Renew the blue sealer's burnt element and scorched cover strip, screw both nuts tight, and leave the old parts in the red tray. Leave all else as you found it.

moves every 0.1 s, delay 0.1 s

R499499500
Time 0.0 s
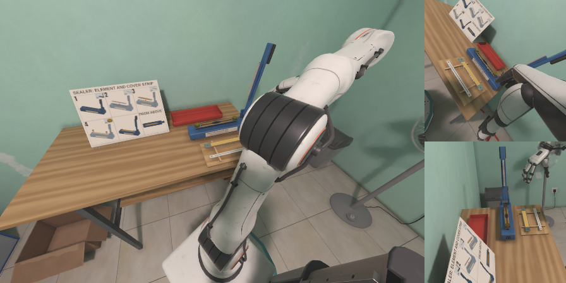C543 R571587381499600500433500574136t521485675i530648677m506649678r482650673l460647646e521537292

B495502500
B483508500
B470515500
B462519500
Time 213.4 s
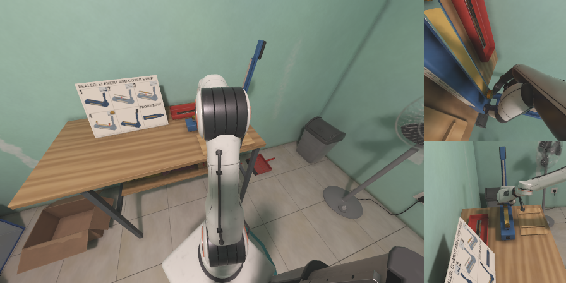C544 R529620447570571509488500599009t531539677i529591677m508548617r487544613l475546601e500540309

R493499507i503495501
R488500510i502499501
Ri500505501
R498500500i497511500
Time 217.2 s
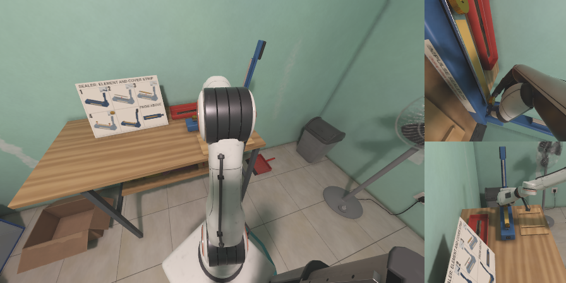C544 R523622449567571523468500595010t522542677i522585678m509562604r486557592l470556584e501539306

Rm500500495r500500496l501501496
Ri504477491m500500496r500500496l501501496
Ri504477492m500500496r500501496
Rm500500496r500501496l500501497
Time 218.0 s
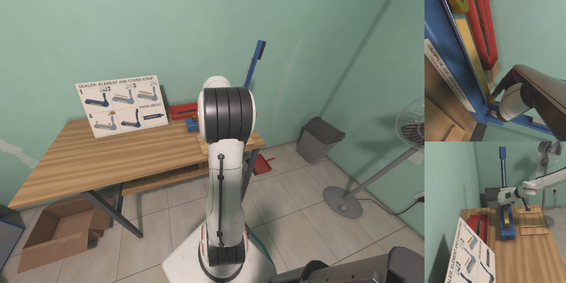C543 R523622449567571522469500595009t522543677i522584678m509562593r486558582l469558575e500540307

R499499504500518500500
R500499503500519500500
R500499503500519499500t504526492m500501499r500502499l500501499
R500499503500519499500
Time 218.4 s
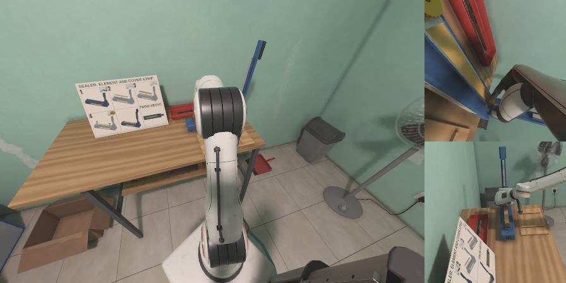C544 R523622450570571504495499600010t520542677i523583678m509563589r486559580l469559573e497544317

R500499503499519499500
R501498503499519499500
R501498503500519499500
R501499503500518499500
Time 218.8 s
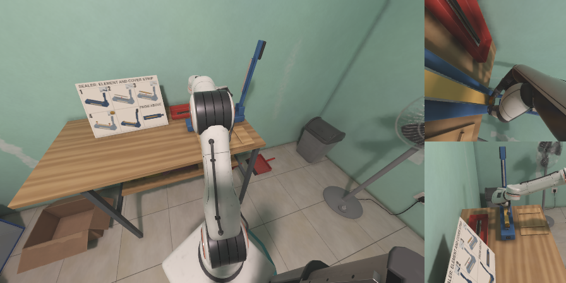C544 R524622450568571484522500597011t519541677i523582678m509564589r486561580l469560572e493552328

R500499501500512499500t506527492i503480493
hold
hold
hold
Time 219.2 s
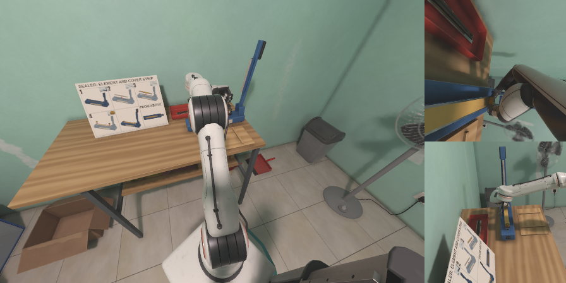C544 R523622450566571476535499594011t519541677i523582678m509564589r486561580l469560572e492556333

Rt508527492i503481493
Rt506521495i502485495
Rt502507499i501495499
Rt499500500i500501500
Rt500499500i500501500
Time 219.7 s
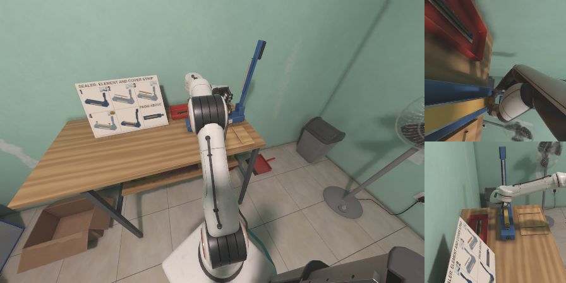C544 R523622450566571476535499594013t519540677i523583678m509564589r486561580l469560572e492556333

Rt500499500i499502500
R501499499t500498500i499502500
Rt501495499i499507499m500499502r500499502l500499502
Rt502491499i499516500m500500503r500498506l500500504
Rt502489499i499519500m500498509r500498505l501498505
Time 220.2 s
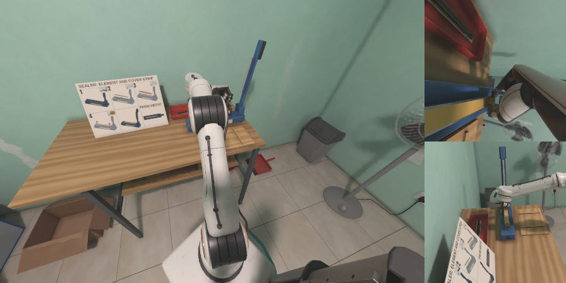C544 R524622450566571475536500593020t519535677i522589677m509564590r486560581l468559574e492556333

Rt502494500i500512501m500499506r500498509l502497508
Rt501499500i500504500m500499511l501497505
Rr500499506l501498504
R500497498m499500506l500500502
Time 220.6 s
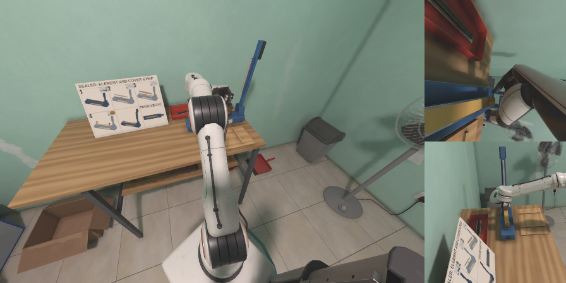C544 R524622450566571475536500593034t521528676i522604678m509562602r486557591l469556582e492556333

R500486498r500500502l500500502
R499474498m500500501
R496466494500498500500l501500501
R492465487500495500500
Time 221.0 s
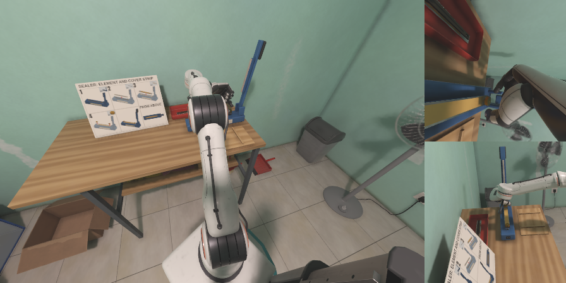C544 R523615450566571475535500594033t521528676i522604678m509562605r486557594l469556584e492554331

R484468475500490500500
R476474465500486500500
R472478459500484500500
R472479458500484500500
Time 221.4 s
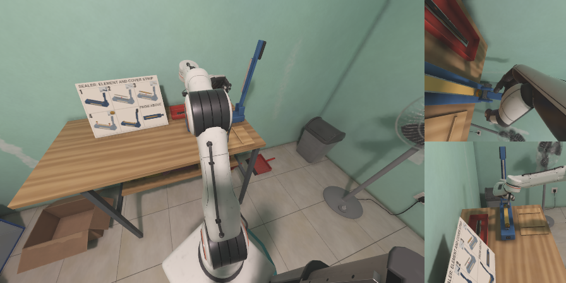C544 R514601437571570490515499599033t521528676i522604678m509562605r486557594l470556584e494541311

R473480458499484501500
R474481460499485501500
R479484467499488501500
R484488475499491501500
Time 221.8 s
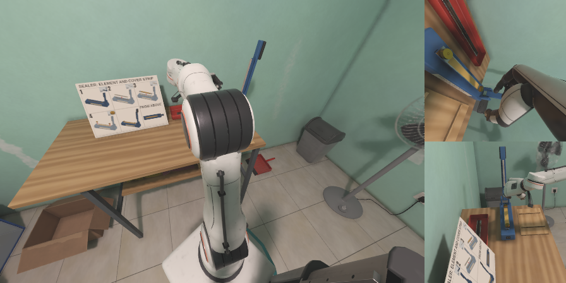C543 R503594424572570505494499600033t521528676i522604678m509562605r486557594l470556584e499535288

R492494486499495501500
hold
hold
R501500501499501501500
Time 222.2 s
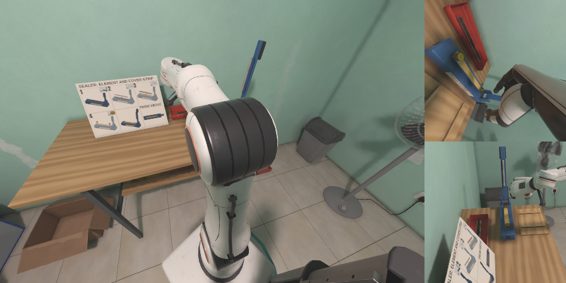C543 R500592419571570510487499599033t521528676i522604678m509562605r486557594l470556584e500534284

hold
hold
hold
hold
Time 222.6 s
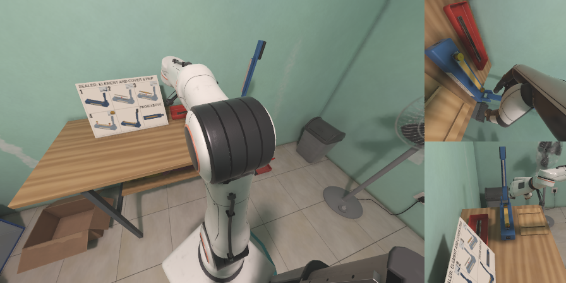C543 R500592419570571509488500599033t521528676i522604678m509562605r486557594l470556584e500534284

R500499499
hold
hold
hold
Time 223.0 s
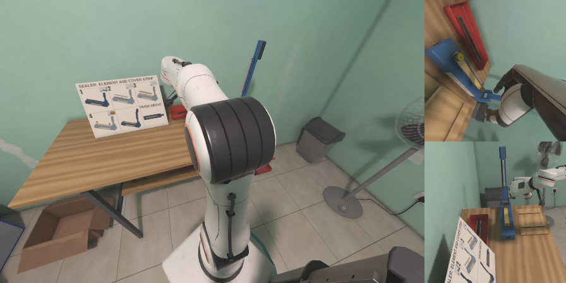C543 R500592419570571509488500599033t521528676i522604678m509562605r486557594l470556584e500534284

hold
hold
hold
hold
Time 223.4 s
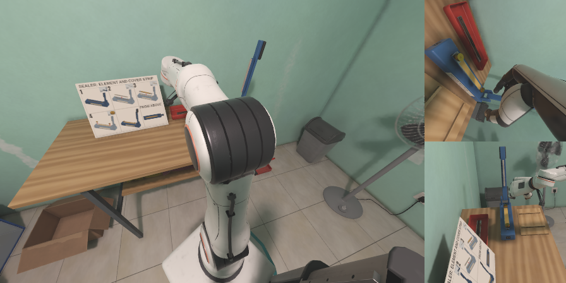C543 R500592419570571509488500599033t521528676i522604678m509562605r486557594l470556584e500534284

done
